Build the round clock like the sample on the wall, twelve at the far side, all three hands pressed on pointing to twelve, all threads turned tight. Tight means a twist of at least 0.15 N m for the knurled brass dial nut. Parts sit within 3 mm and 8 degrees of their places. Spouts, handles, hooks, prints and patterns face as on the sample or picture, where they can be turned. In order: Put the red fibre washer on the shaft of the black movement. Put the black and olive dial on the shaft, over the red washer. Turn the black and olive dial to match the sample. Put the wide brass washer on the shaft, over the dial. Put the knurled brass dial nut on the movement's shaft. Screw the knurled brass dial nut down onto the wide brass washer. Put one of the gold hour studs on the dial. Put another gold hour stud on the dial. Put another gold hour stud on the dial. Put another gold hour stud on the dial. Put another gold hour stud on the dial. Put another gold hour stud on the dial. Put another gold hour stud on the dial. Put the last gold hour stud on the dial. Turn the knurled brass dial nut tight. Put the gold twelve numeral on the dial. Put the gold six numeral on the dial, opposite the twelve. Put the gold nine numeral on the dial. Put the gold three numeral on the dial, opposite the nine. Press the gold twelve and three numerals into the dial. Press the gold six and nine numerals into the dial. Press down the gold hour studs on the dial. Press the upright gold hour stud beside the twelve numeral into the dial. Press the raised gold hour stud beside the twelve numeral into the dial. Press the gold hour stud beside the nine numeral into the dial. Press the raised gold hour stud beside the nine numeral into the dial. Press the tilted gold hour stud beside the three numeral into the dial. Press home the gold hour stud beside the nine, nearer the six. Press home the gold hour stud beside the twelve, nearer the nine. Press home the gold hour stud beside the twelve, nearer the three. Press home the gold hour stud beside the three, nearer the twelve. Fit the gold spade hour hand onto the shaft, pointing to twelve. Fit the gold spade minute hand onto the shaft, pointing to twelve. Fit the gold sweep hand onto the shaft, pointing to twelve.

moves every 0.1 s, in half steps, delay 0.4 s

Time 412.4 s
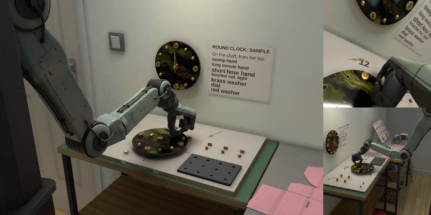C521 R519652564500600501580499560000t520541627i525567631m508554576r486552567e449605471

R497508501498514499500
hold
hold
R499502502t503505499i501494497
R499496502t501502500i500498499
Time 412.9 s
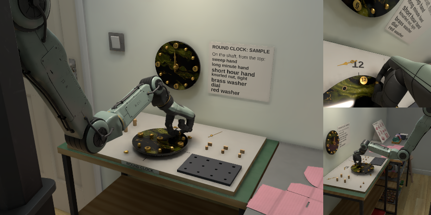C521 R518652564501600501593499537000t520541627i525567631m508554576r486552567e448604474

R501492503t500499500i500501500
R501490503
R499488502t500499500
R500484500t500498500i500502500m500500501r500500501
R500482500t501495501i499508500m500499506r500498505
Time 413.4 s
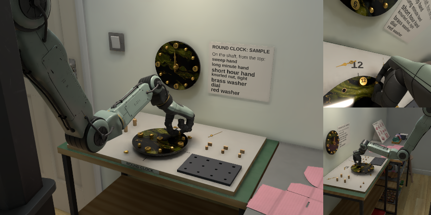C521 R518651564500600500593500536001t520541628i525567631m508554576r486552567e448604475

R500482500t501495501i499508500m500500507r500497508
R500488500t501497501m500500507r500497508
Rm500500507r500499506
Rt501501500m500499506r500500504
Rr500500503
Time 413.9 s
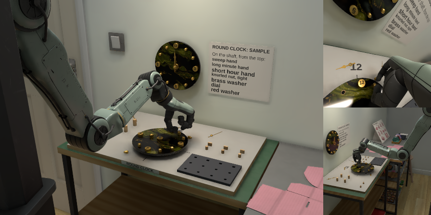C521 R518647564500600500593500536008t521536628i524574631m508553581r487550572e449603475

R498500499500502500500t501500500i500501500
R492494498502508501500
R485490498504516500500
R479492497508524498500
R477496496511530497500
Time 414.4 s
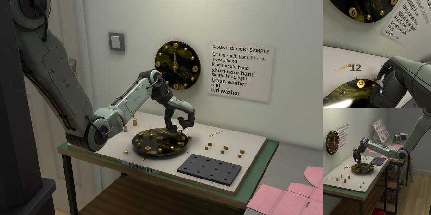C521 R518646564500600500594500535009t522536629i524576631m508552589r487548579e449603475

R478498494511532497500
R476500493511534497500
R475502495512534495500
R475502495512534495500
R474500496511534497500
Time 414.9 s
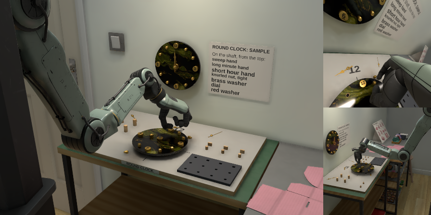C521 R513644563503600508599496512010t522536629i524577631m508552589r487548580e445605474

R475500495509534496500
R477502496510534494500
R475502495512534495500
R475500495511534497500
R476500497511534497500
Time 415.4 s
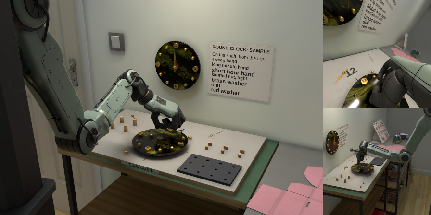C521 R507645562511598517597493479010t522536629i524577631m508552589r487548580e440605474

R476500497511534497500
R474502496511534497500
R474502496511534497500
R474500496512534495500
R474500496512534495500
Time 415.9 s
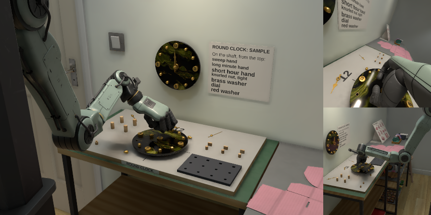C521 R500645561522595523585493448010t522536629i524577631m508552589r487548580e438604478

R477502496511534497500
R479502497508530498500
R480502498506526497500
R482506499504518498500
R485508498503510499500
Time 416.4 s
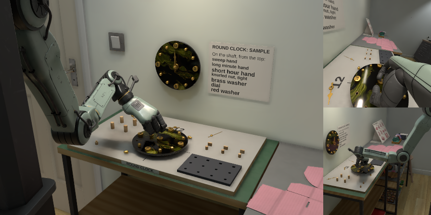C521 R494645560534591525563498423010t522536629i524577631m508552589r487548580e436602483

hold
hold
R500500500
hold
R500502500
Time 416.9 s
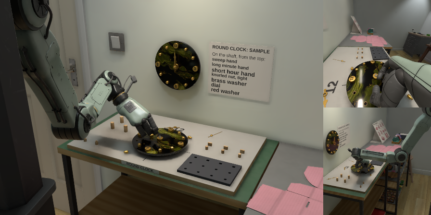C521 R490646559539589523551500414010t522536629i524577631m508552589r487548580e435601486

R500508500
R500516500
R500520500
R500520500
R500516500
R500510500
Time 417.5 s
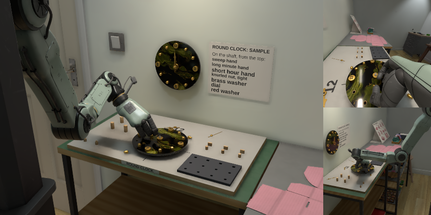C521 R490648559539589523551500414010t522536629i524577631m508552589r487548580e435601486

hold
hold
hold
Rt500503500i500496500
Rt500505500i501495500
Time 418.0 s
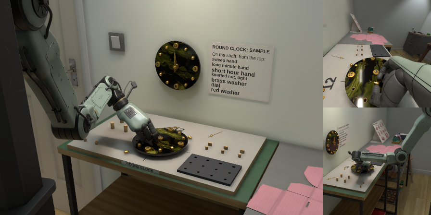C521 R490651559539589523551500414010t522536629i524577631m508552589r487548580e435601486

Ri501495500
Ri501494500
Ri500495500
Ri500495500
Rt500503500i501494500
Rt500500499i500499499
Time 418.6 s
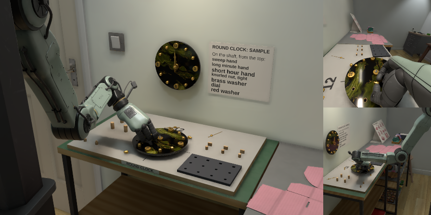C521 R490651559539589523551500414001t523541629i525570631m508552589r487548580e435601486

Rt500502498i500498498m500500499r500500498
Rt500503498i500498497m500500496r500500496
Rt501504498i501496498
Rt500504499m500500496r500500496
R500498500t500502500i500498500m500500496r500500497
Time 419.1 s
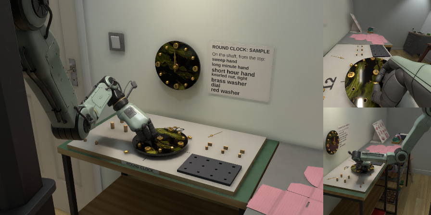C521 R490651559539589523551500414000t522541628i525567631m508552589r487548579e435601486

R500494500i500498499r500501497
R500490500
R500488500
R500490500
hold
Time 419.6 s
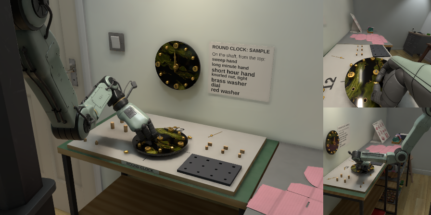C521 R490651559539589523551500414000t522541629i525567631m508552582r487549573e435601486

hold
hold
R502482504
R505468507497498501500
R507476509491488504500
R508492507483478509500
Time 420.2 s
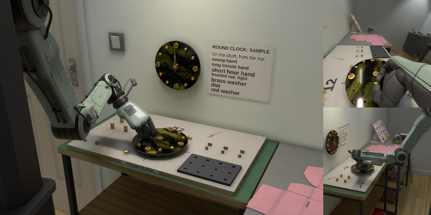C521 R490649559539589523551500414000t522541629i525567631m508552582r487549572e435601486

R508496507482474510500
R507496509481474512500
R507498509480474511500
R507500509481472509500
R507498509481472509500
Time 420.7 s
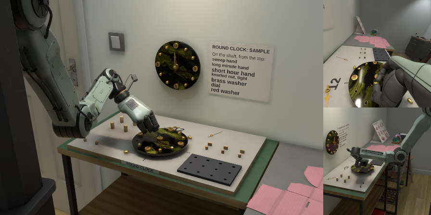C521 R491644561532593519561495421000t522541629i525567631m508552582r487549572e436600487

R507498509482472510500
R506498510481474512500
R506500510480474511500
R507500511481472509500
R507500509482472510500
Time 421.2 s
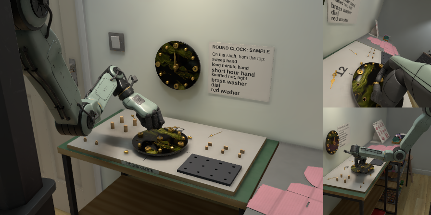C521 R492644563519598508580489441000t522541629i525567631m508552582r487549572e438598489

R507498509482474510500
R507500509481474509500
R506500510480472511500
R503500511481472512500
R504500509482472510500
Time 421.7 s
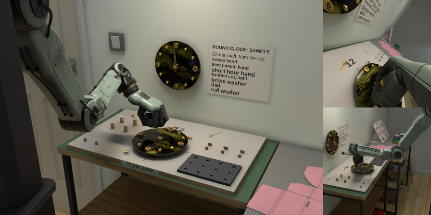C521 R494644565508599493593490465000t522541629i525567631m508552582r487549572e440596492

R506502510481474509500
R506500510480474507500
R503500511481472501500
R501502510481472496500
R501500510482474492500t501503499
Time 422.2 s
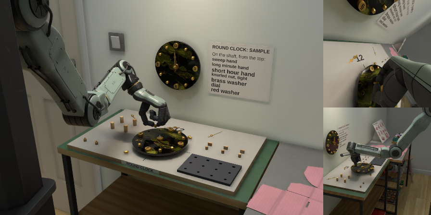C521 R495644567502596473600497495000t522541629i525567631m508552582r487549572e442593497

R501500510481474489500
R498502511481472489500
R501504510480472491500t500502499
R499504509480472491500
R499502509481472489500
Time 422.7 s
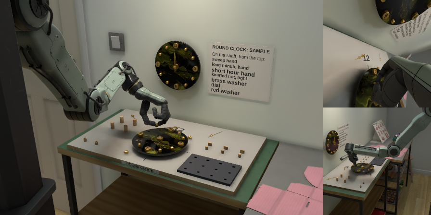C521 R496644569515589457598494521000t523541629i525567631m508552582r487549572e440591499

R500502507481472489500
R502502508480472491500
R502502508480472491500
R500504507482472492500
R500506507482474492500
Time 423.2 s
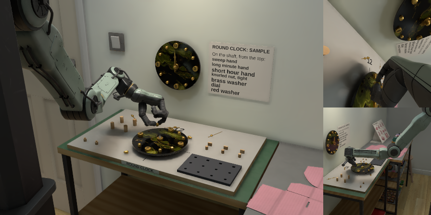C521 R497644571534579448589492545000t523541629i525567631m508552582r487549572e437592499

R500504507481472489500t500503499i500497499m500500499
R500504507481472489500r500501499
R500506507484472488500m500501498
R501508505485472486500t500502499m500500499
R501512503488476486500m499500500r500500501
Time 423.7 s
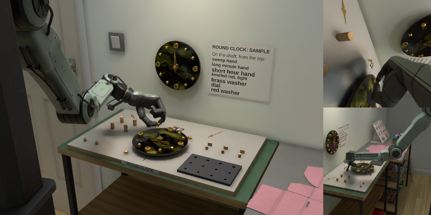C521 R498645574554565446573496568000t523541629i525567631m508552582r487549572e435594497

R499512502491480488500m500500501
R498512499493486491500
R500506500497490494500
hold
R500500500500498500500
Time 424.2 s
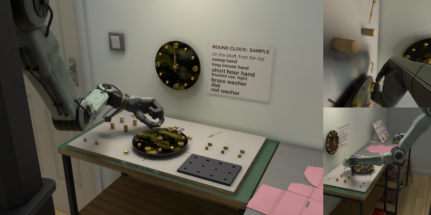C521 R499646575574549453554499584000t522541629i524567631m508553581r487550572e433598491

R500500500
hold
hold
R500504500
R500506500
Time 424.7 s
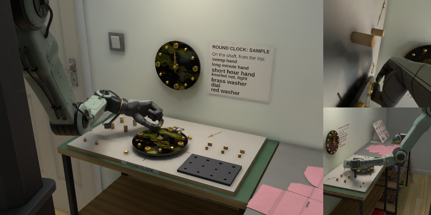C521 R499647575578545457548500588000t522541629i524567631m509553581r487550573e433599489

R500506500
R500506500
hold
R500502500
R500502500
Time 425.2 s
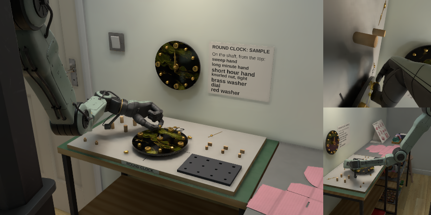C521 R500648575578545457548500587000t522541629i524567631m509553581r487550573e433599489

hold
R498502499
hold
R501502498
hold
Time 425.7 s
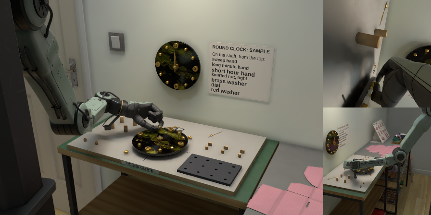C521 R500649575578545457548500587000t522541629i525567631m509553581r487550573e433599489

hold
R500502500
hold
R500502500
hold
Rt501503499i501497498
Rt501502499
Rt500501500i500499500
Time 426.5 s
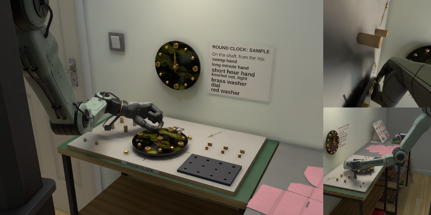C521 R500650575578545457548499587000t522541628i525567631m509553581r487550573e433599489

R500500500t500499500i499500500
Ri500501500
Rt500498500i500502500
hold
Rt500497500i499504500
Rt500496500i499508500m500500502r500499502
Rt500497500i499509499m500499505r500499504
Rt500499500i499504499m499499506r500499505
Rt500501500m499500505r500499504
R500498500503498506500i500498500m500500503r500499503
R501498498506496513500m500500502r500500502
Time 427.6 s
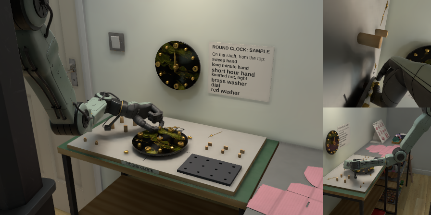C521 R500650575578545457548500587008t522536628i524575631m509553583r487549574e433599489

R502496497511494520500
R502496497513492526500
R504496498513490529500
R504496498513490529500
R503496499513490529500
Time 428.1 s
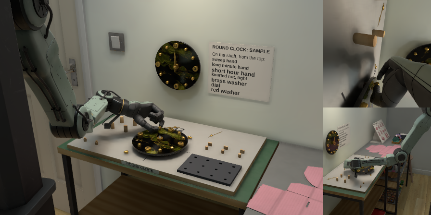C521 R499650575573557463545500589007t522537628i524575630m508552589r487549580e433601485

R503496499513490529500
R502496497513490529500
R504498498512490530500
R504498498510490531500
R504498498510490531500
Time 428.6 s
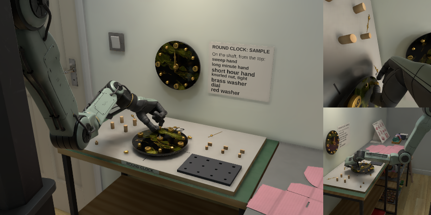C521 R499650576560577476537500593007t522537628i524575630m508552589r487549580e437605476

R504498498510490531500
R504500498510490531500
R504500500510490531500
R504500500509490533500
R505500499507490532500
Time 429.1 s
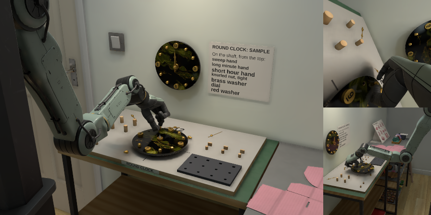C521 R499650575536592489528500596007t522537628i524575630m508552589r487549580e441606472

R505500499506492529500
R503500499504494525500
R501500498503494518500
R502500501503496511500
hold
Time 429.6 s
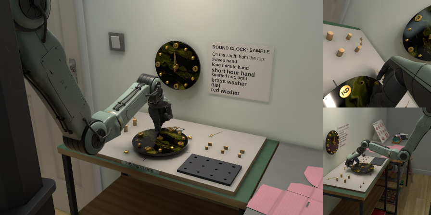C521 R499650576509600499519500598007t522537628i524575630m508552589r487549580e449604473

hold
hold
Rt500502500i500497500
Rt500503500i500495500
Rt500503500
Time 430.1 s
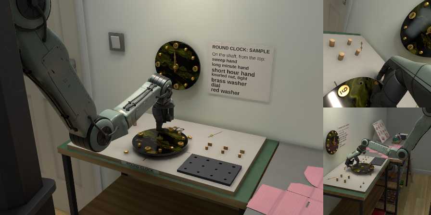C521 R499650576500600500516500599007t522537628i524575630m508552589r487549580e451603474

Rt500503500i500495500
Rt500503500i500495500
Rt500503500i501495500
Rt500498500i501495500
Rt500501499i500498499
Rt501503498i501497497m500501498r500500498
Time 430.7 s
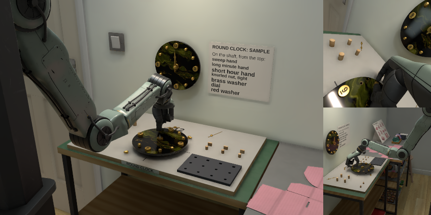C521 R499650576500600500516500599000t522541629i524568631m508552589r487549580e451603474

Rm500500497r500500496
Rt501505499i501496498m500500496
Rm500500496r500500497
Ri500494498m500500496r500501497
R500502500t501505498m500500496r500500497
R501504498t501506498i501493497m500500497r500501497
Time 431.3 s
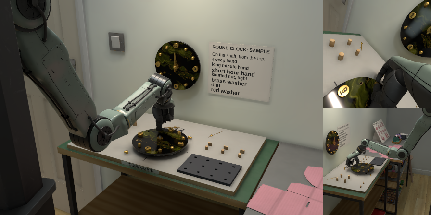C521 R499650576500600500516500599000t522541628i525567630m508552586r487549576e451603474

R501506498t501507497m500500497r500501497
R501508498500504500500i502492496m500501497r500501497
R501508498500510500500
R500510500498518499500t501508497m500501497r500501497
R498510499498526499500
